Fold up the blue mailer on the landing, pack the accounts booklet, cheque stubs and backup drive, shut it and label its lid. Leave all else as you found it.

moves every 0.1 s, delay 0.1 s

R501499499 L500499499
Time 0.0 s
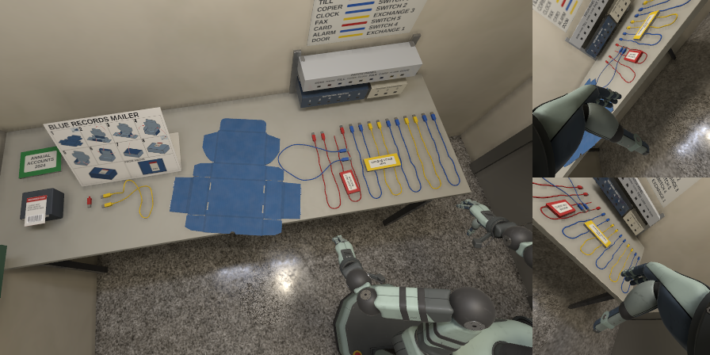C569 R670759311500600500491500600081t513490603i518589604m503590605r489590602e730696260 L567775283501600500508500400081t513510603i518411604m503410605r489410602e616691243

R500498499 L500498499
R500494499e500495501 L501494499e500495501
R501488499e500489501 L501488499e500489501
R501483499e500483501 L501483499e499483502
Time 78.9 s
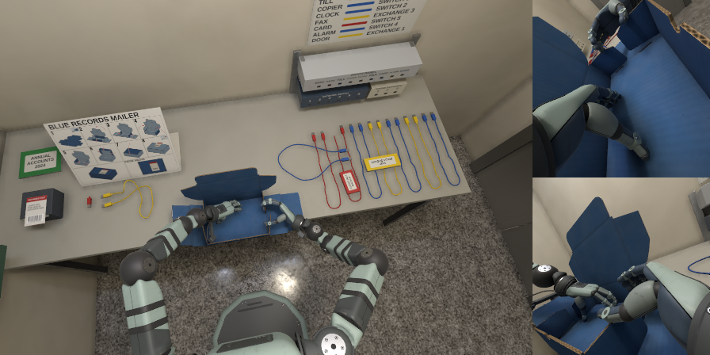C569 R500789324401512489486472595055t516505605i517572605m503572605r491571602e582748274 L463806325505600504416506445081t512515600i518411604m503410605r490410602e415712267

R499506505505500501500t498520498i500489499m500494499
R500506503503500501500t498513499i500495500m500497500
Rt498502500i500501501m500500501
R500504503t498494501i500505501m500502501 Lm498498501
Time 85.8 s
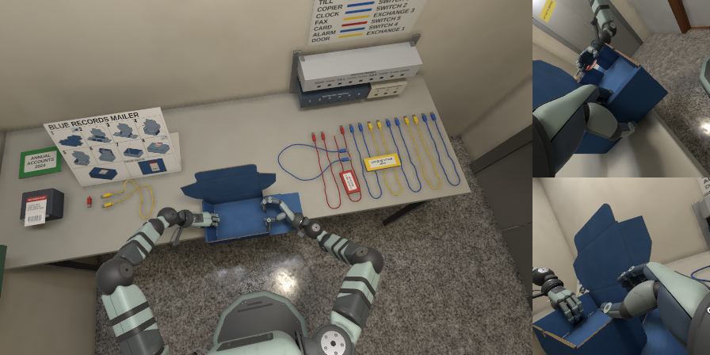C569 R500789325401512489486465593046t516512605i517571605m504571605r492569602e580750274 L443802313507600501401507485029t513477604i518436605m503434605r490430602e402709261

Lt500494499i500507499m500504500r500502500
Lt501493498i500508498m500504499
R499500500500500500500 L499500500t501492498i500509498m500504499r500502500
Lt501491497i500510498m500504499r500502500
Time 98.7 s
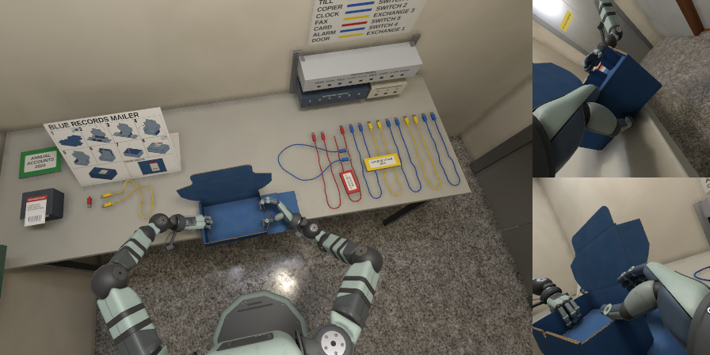C569 R497789325401512489486465593048t515511605i517571605m504571605r490571602e579750275 L439805312520598505404521483007t513468603i518449605m503448604r490447601e395716258

R491501496 L499491497t500501500i500499500m500498500r500498500
R491501496 L500485498t500505500i500495500m500495500r500495500
R492501496 L500482499500500501500t500511501i500490500m500491501r500491501
R492501496 L501479499499500504500t500515501i500488500m500488501r500488501
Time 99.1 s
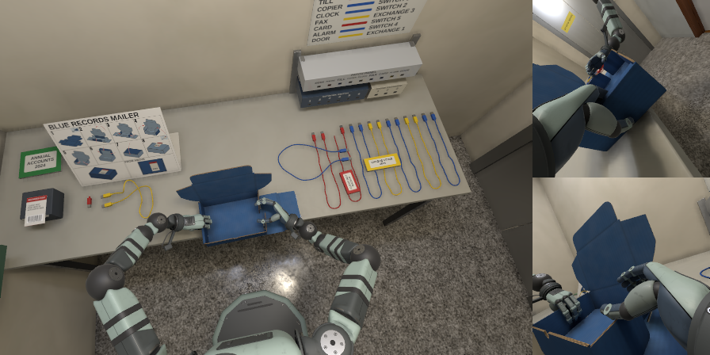C569 R494789324401512489486465593048t515511605i517571605m504571605r490571602e578750276 L439801312520598505404521483014t513472603i518445605m503444604r490443601e395713258

R492501496 L502474499498500507500t500516501i500488500m500488501r500488501
R493501496 L503471499497499509500t500515501i500489500m500488500r500488500
R493501496 L505473500497498509500t500513500i499489500m500488500r500488500
L512481505498493507500t500512500i499489500m500488500r500488500
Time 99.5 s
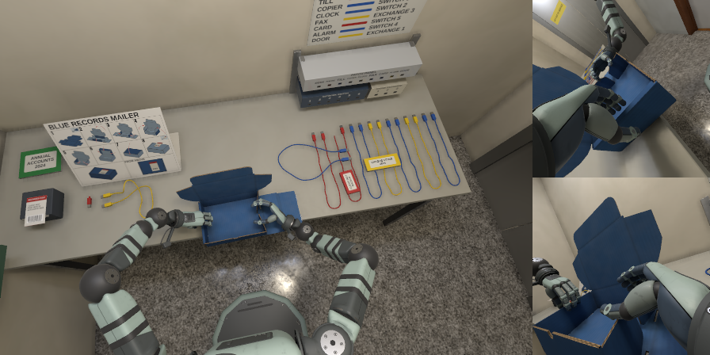C569 R491789323401512489486465593048t515511605i517571605m504571605r490572602e576750276 L439790312509600502402509481048t513490605i518430605m503429605r490428602e398701256

R498500498 L520490511499486504500t500512500i500489500m500489500r500489500
R499496499t497496499m500501500 L525496514499483502500t500512500i500492500m500489500r500491500
R500492499t497495499 L527500514500482501500t500511499i500492500m500491500r500492500
R501489499t498497500 L528502514500482501500i500493499
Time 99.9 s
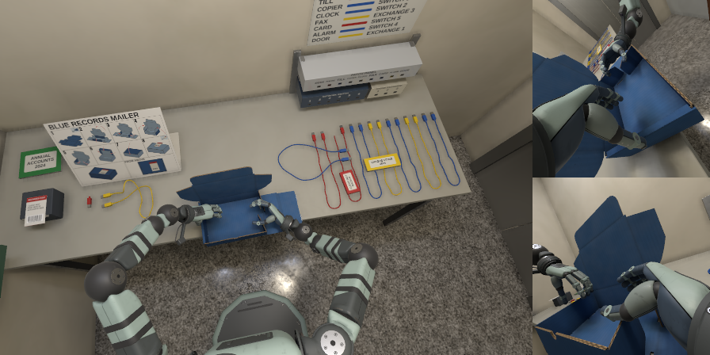C569 R490788323401512489486465593050t513508604i517571605m504571605r490572602e576750277 L448786317503600501408503461077t512505605i518417605m503415606r490414603e404694257

R500488499t500499500 L526505513500483500500
R501488499502499498500t500501500 L517515508500488500500
R504488499504498496500 L508526504501494500500
R508491499507497493500 L502531501
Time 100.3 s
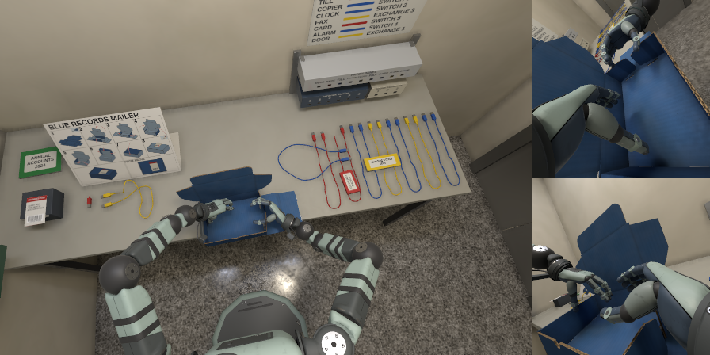C569 R491783323402514489484464592052t512507604i517571605m504572605r490572602e578746277 L457791322502600500418502442081t512510603i518411604m503411606r489410603e411695261

R512495498510496490500 L500531499
R514496498512495488500 L499524498500500500500
R514496498513495488500 L500517498e499517504
R514496498512495488500 L500513498
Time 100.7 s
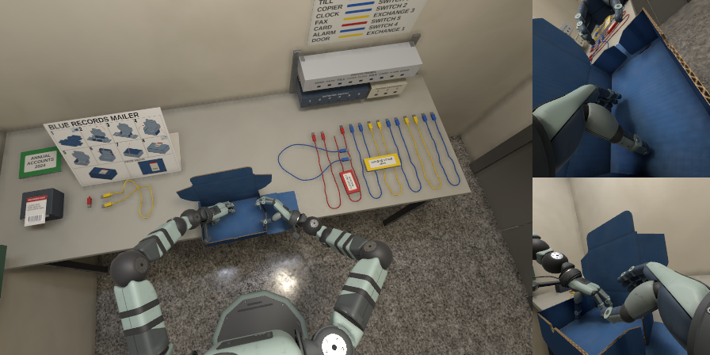C569 R496782323406531486472454584052t512507604i517571605m504572605r490572602e582738277 L458803322502600501419502442081t512510603i518411604m503411606r489410603e412705265

R513496498512495488500 L499511499
R513496498512495488500 L498507499m500499500
R513497499512495488500
R513498499512495488500
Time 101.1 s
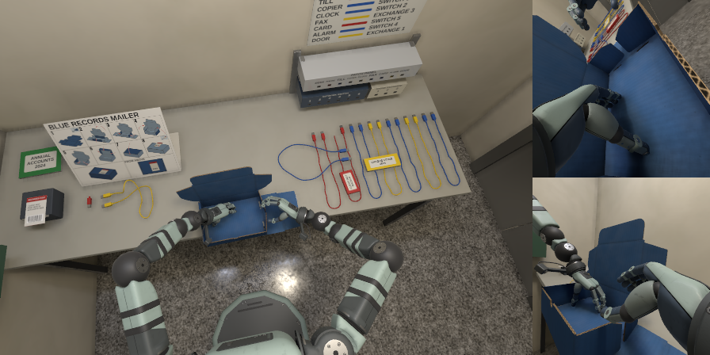C569 R503781322414550487457446572052t512507604i517571605m504572605r490572602e586729276 L458806322503600502419503442081t513511603i518411604m504411605r489410603e412708266

R512497499512495487500e509482495 Lm499498500
R513497499511495487500e508482493
R513497498511495488500e504480495
R513497498512495488500e504481495 Lm499497500
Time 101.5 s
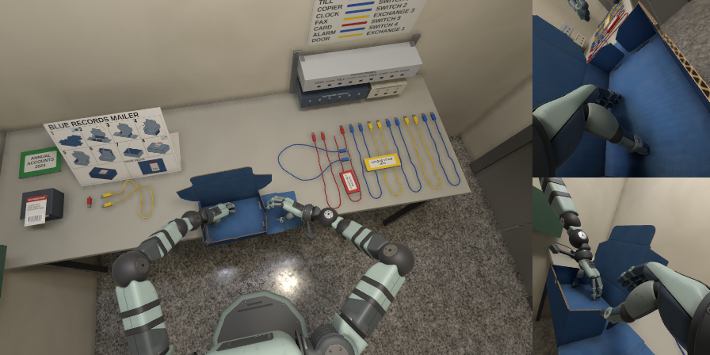C569 R509780322427567491441444558052t512507604i517571605m504572605r490572602e590721273 L458806322503600502419504442081t513511603i518411604m504412605r489410603e412708266

R512497498512495488500e503481495 Lm499497501
R512498498512495488500e502482495
R512498498512495488500 Lm498496501
R512498498512496488500
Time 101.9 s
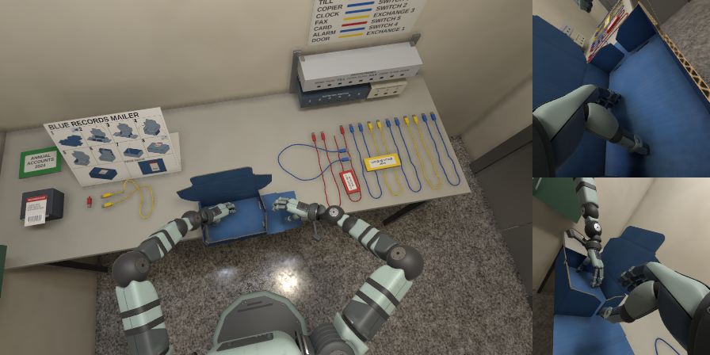C569 R515780321440580500428446543052t512507604i517571605m504572605r490572602e591712270 L458806322503600502419504442081t513511603i518411604m504412605r489410603e412708266

R512497498511496487500
R512498498511495487500 Lt499499500
R512498498511495489500 Lm499497500
R507499498507497493500 Lt499498500
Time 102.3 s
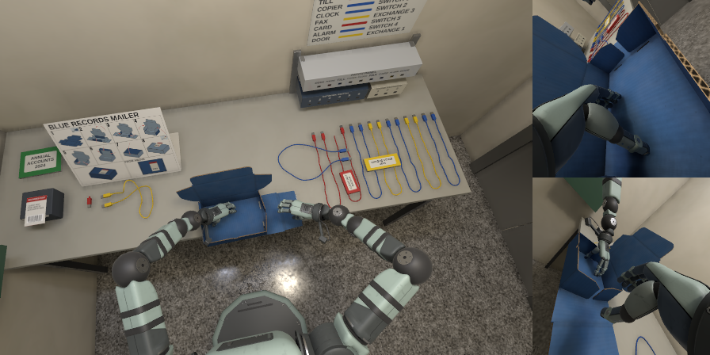C569 R521779320456589511416455529052t512507604i517571605m504572605r490572602e592703267 L458806323503600502419504442081t513511603i518411604m503409605r489410603e412708266

hold
Lm500499500
hold
Lm500501500
Lt499497501
R498499499 Lt499496501
Lt499495501m500502501
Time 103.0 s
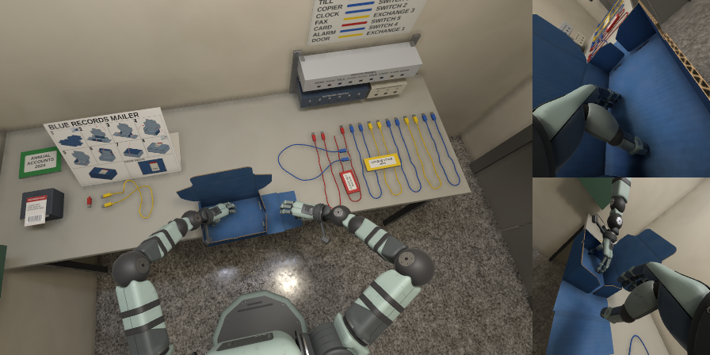C569 R522779320459590514413457526052t512507604i517571605m504572605r490572602e592701266 L458806323502600502419503441081t513511603i518411604m503408605r489410603e412708266

R498499499 Lt499494501
Lt499494501
Lt499494501m500503501
Lm500504501
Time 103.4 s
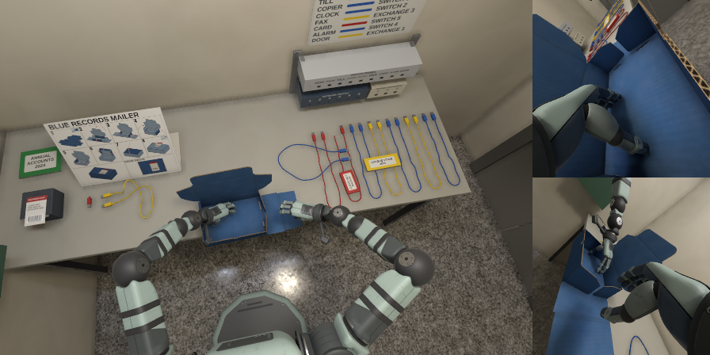C569 R522779320459590514414457526052t512507604i517571605m504572605r490572602e592700266 L458806322502600502419503441081t513510603i518411604m503408605r489410603e412708266

Lt499496500
L499508498m500505501
L499510497
L499511497m500505502
Lm500505502
Lt498495501m500506502
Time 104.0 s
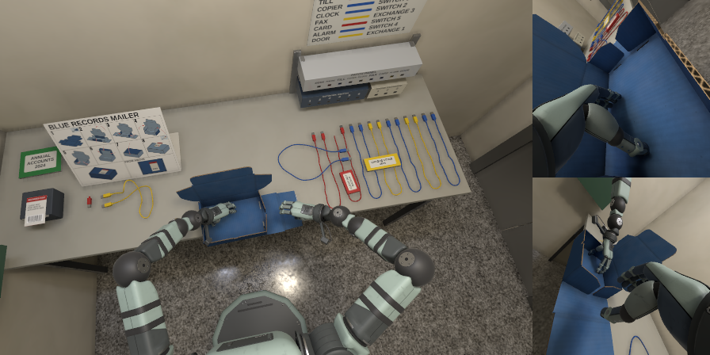C569 R522779320459590514414457526052t512507604i517571605m504572605r490572602e592700266 L458806323502600502419503441081t513511602i518411604m503409605r489410603e412708266

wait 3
L498512497m501506502
R500500500t500499500i500501500m500501500r500501500
R512511497501500503500t500496500i500504500m500504500r500504500
R528525493502501508500i500504500
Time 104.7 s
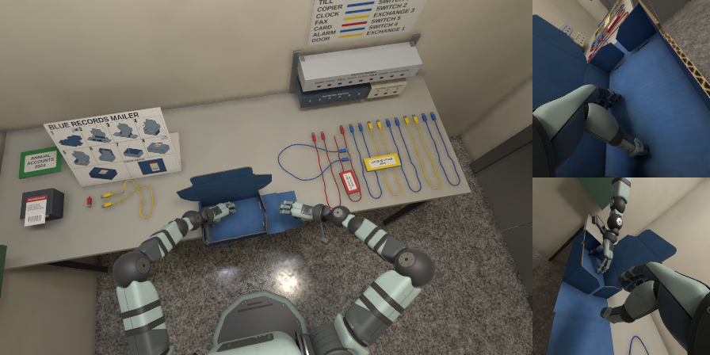C569 R522779320459590514413457526052t512507604i517571605m504572605r490572602e592701266 L458806323503600502419503441081t513512602i518411604m503410605r489410603e412709266

R537532491503502510500r500503500 Lm500506502
R539533490503502510500 L498512496
R537532491503501510500
R535530492503501509500 Lm500507502
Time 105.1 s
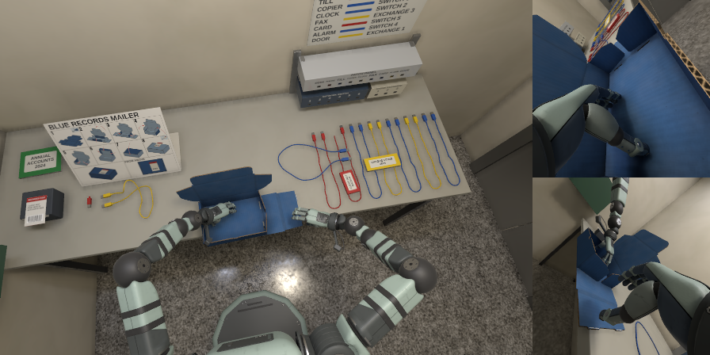C569 R537791316448583519420445525059t512504604i517575606m504575605r490576602e600715262 L458806323503600503419504441081t513512602i518411604m503410605r489410603e412709266

R529530493502501507500 Lt498494501
R521531494502501505500
R514533495501501504500 Lm501507502
R507539496
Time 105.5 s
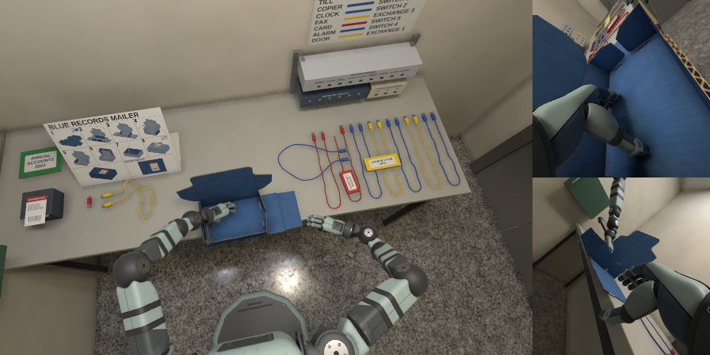C569 R550804313440577523427436523059t512504604i517575606m504575605r490576602e601732260 L458806323503600503419504441081t513512602i518411604m503410605r489410603e412709266

R498544497500500501500
R479530495
R463509492
R468485496500498498500
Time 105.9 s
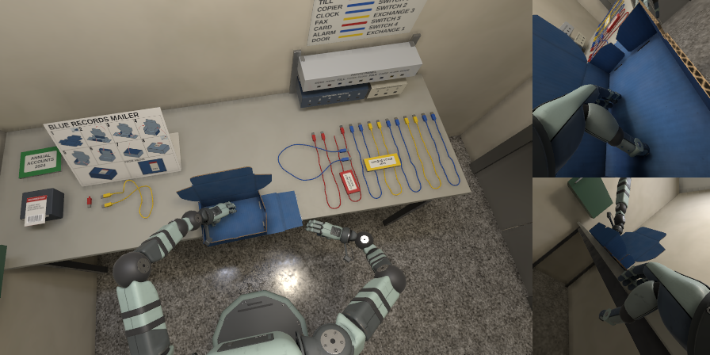C569 R549820311438575523428434523059t512503604i517575606m504575605r490576602e594750262 L458806323503600503419504441081t513512602i518411604m503410605r489410603e412709266

R482469501499495497500
R489462506499494497500m499501500
R488461509498492496500 Lm501508501
R485463513498490494500
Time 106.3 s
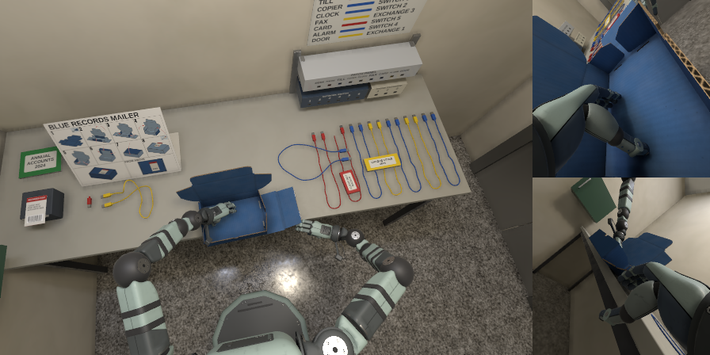C569 R539809311439577520426436519059t512503604i517575606m504575605r490576602e595735266 L458806323502600503419504441081t513511602i518411604m502410605r489410603e412709266

R482465517498489493500 Lt497495501
R479466520498488492500m498502500
R477469521499487492500 Lm503506502
R474473521499487492500m499502500 Lm503505502
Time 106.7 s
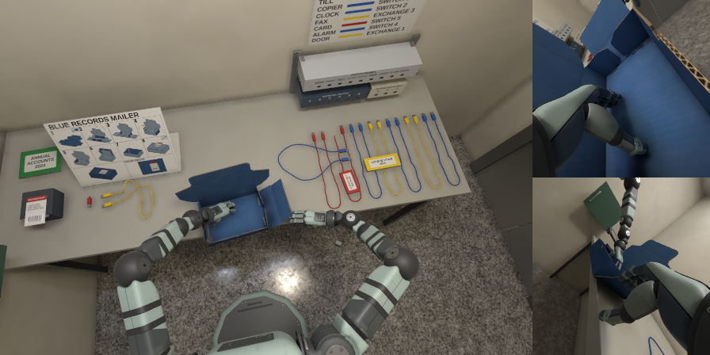C569 R531794318444582508418443508059t512503604i517575606m503575605r490576602e591720271 L458806323502600502419503441081t512510602i518411604m502412605r489410603e413709266

R471476520499487493500 Lm503504502
R468479517500487495500
R465483512500489497500
R462489506500492499500 Lm503504501
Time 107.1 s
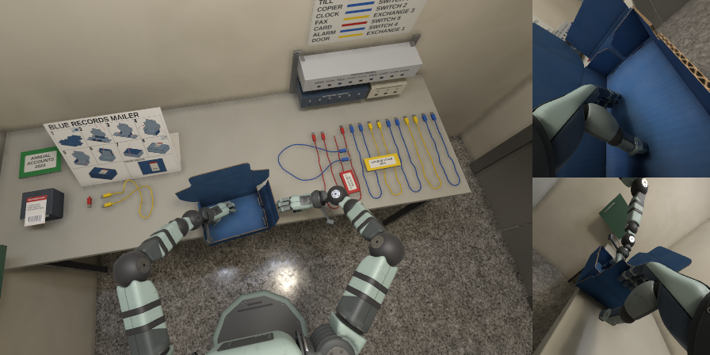C569 R519784326452587497413452491059t512503604i517575606m503575605r490576602e580715280 L458805323502600503419503441081t513509603i518411604m503412605r489410603e412708266

R461496501500494501500m500502500 Lm503503501
R462506496
R465514494500500502500i500501500m501500500
R471524494m501499500
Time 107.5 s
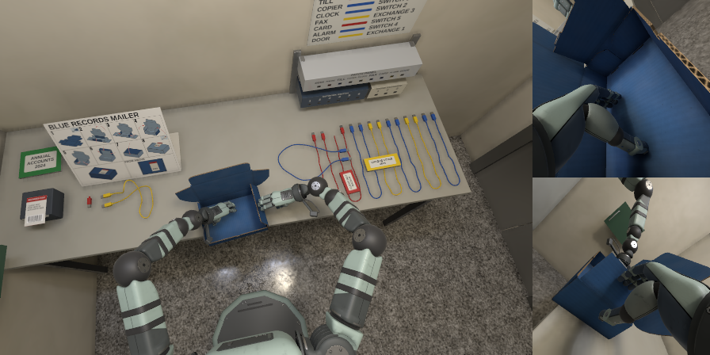C569 R503782327452587492414452483059t512503604i518573606m503577605r490576602e569716285 L458805323502600503420503441081t513509603i518411604m503412605r489410603e412708266

R478531495i500504499 Lm503502501
R487523497500500500500i500504499
R495509499
Ri500501500 Lm501501502
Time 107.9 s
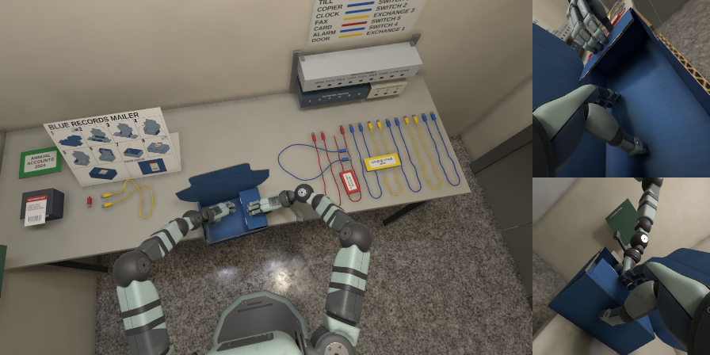C569 R494792325451587492415450483061t512502604i518576605m504576605r490576602e563723288 L458805323502600502419503441081t512509603i518411604m505412605r489410603e412708266

Ri500499500
Ri500499501 Lt498497500
R499502502500499498500i500496500m500497500r500498500 Lm500501501
R497505509501496494500i500494500m500495500r500495500
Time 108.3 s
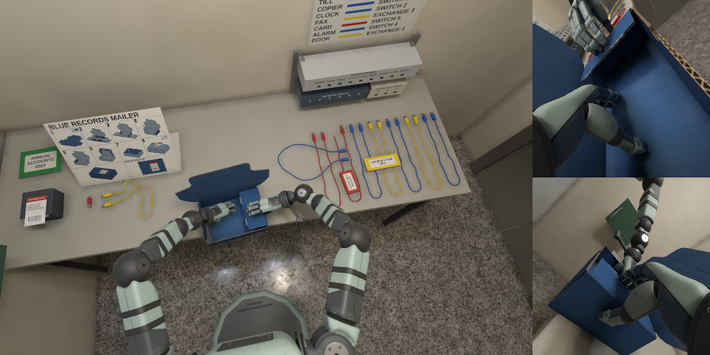C569 R494792325451587493415450483062t512502604i518576605m503576605r490576602e563723288 L458805323502600503419504441081t512509603i518411604m505411606r489410603e412708266

R496507513502493491500r500495500 Lt499497501m500501501
R497508509502495490500t501510500i500496500m500498500r500495500
R499508504503499489500 Lm500501500
R501506501503500489500t500509500i500496500m500498500r500496500 Lm499500500
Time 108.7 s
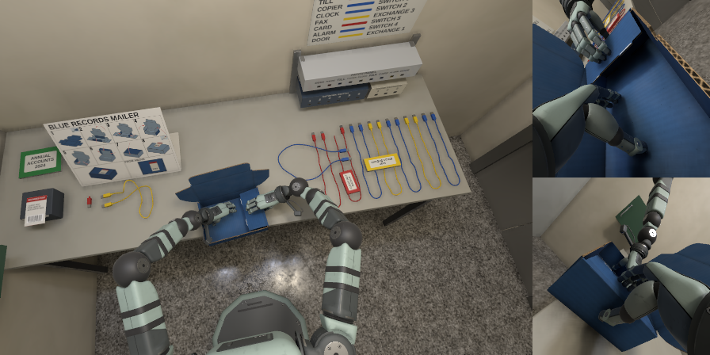C569 R493795329461592491412460476056t513504604i518572605m504573605r490571602e557725290 L458805323503600503419504441081t512509603i518411604m505411606r489410603e412708266

R501506500503500490500i500493500m500497500r500496500 Lt500497500
R501506501503500491500t499506500i500492500m500496500r500499500
R501507501502500491500i500492500m500496500r500499500 Lm500499501
R502507500502500491500t500505500i499493500r500499500
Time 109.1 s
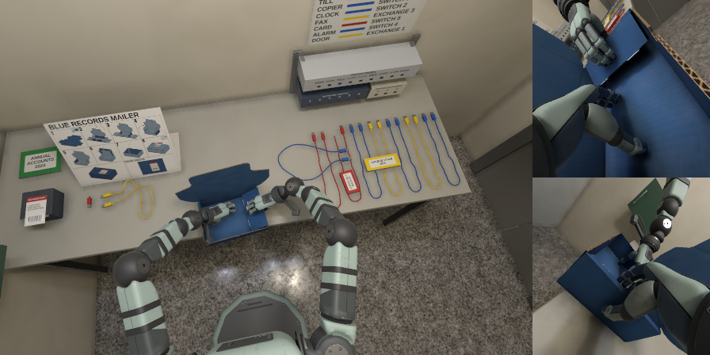C569 R494797329475597496407475474046t513512604i518569605m504571605r490568602e552717290 L458805323502600502419503441081t512508602i518411604m504411605r489410603e413708266

R502506501502500491500i499493500m500497500 Lt501498501
R502506501502500492500t501505500m500497500
R502506501502500493500t500505500m500496500r500499500 Lm499500500
R503505501502500494500t500505500i500495500m500496500
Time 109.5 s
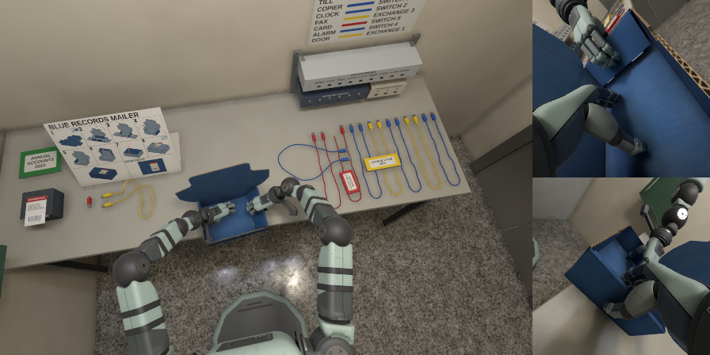C569 R495799330488599498404488473037t513516604i517564605m504567605r490567602e547713290 L458805323502600502419503442081t512508603i518411604m504411605r489410603e413708266

R503504501501500495500t500504499i500495500m500496500e499497499
Rt500504499i500494499m500496500r500499500e499500500
Rt500504499i500494499 Lt502498501m499499501
Rt500504499i500493499m500497499
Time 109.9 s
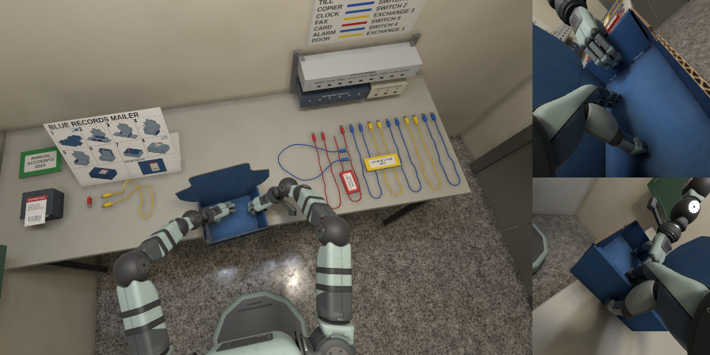C569 R496801330494600500404494473028t513522604i517562605m504563605r490566602e545711290 L458806323502600502419503442081t512509603i518411604m504411605r489410603e413708266

Rt500505499m500497499r500499500
Rt500506499i500493499m500497500
Rt501507499i500493499m500497500r500498500
Rt501508498i500492499m500497500 Lt502498500m498498500
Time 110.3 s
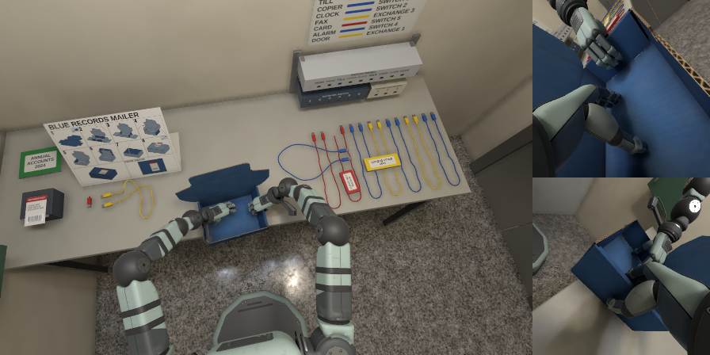C569 R496801330495600500404495473023t513524603i517559605m504560605r490565602e545711290 L458805323502600502419503442081t512509603i518411604m504411605r489410603e413708266

Rt501510497i500491498m500496499r500498500
R500501501t501511497i500490498m500495499r500498500
Rt501512497r500498500 Lt503497501m498498501
Rt501513496i499489497m500495499r500498500
R501501501500501502500t501515496i499488497r500498500
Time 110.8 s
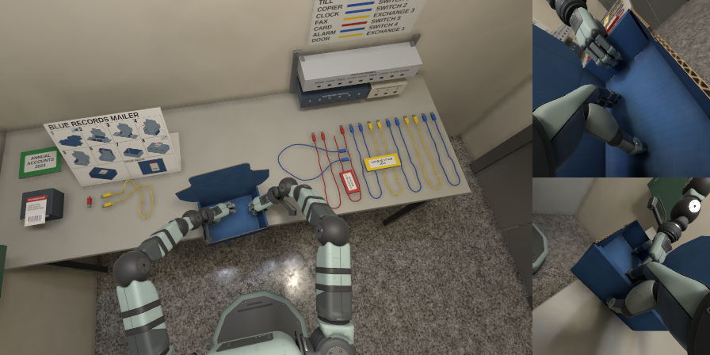C569 R496801330494600500404494473021t513525604i518558605m504559605r490562602e545711290 L458806323502600502419503442081t512508603i518411604m503410605r489410603e413708266

R502501501499501505500t501516495i499487497m500494499r500497500
R502500501498500507500t501517494i500487496m500494498 Lt504498501
R502500502498500508500t502518494i500486496m500493498r500497499
R502499502498500509500t502519493i500485495m500492497r500497499
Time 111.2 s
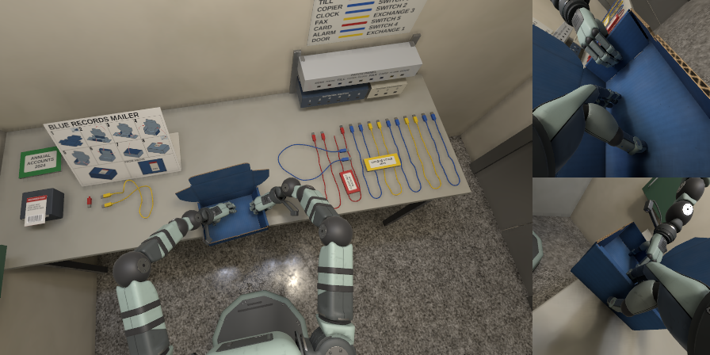C569 R497801330488599498404488474019t513526603i517557606m504558605r490559602e548714290 L458805323502600502419503442081t512508603i518411604m503411606r489410603e413708266

R503498501498500509500 Lm499497500
R502498501497500508500t502520492i499483495m500491497 Lt504498500
R503498501497500508500
R503498501499500506500t502521491i499482494m500490496 Lm498498500
